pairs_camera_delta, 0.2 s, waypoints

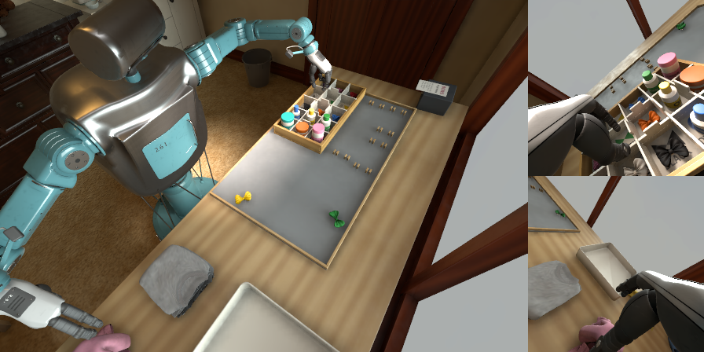R -382 275 514, 7 59 81, 90 32 -31, 96, tips 15 -12 123, 21 106 124, 4 106 125. L 226 -370 1050, 6 59 80, -85 -40 35, 14, tips 15 -27 124, 15 -68 125, 6 -43 73. Base. Camera 763, -7 -59 -81

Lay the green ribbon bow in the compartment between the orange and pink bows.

R: position x=+0 y=+0 z=+0 rotation rx=+0.1 ry=+0.0 rz=+0.0 thumb thumb_x=+0 thumb_y=+0 thumb_z=+0 | L: position x=-2 y=+45 z=-41 rotation rx=-1.7 ry=-3.9 rz=-3.9 grip=-1 thumb thumb_x=+0 thumb_y=+0 thumb_z=+0 index index_x=+0 index_y=+1 index_z=+0 middle middle_x=+0 middle_y=+0 middle_z=+0 | base forward=+0 left=+0 turn_left=+0.0
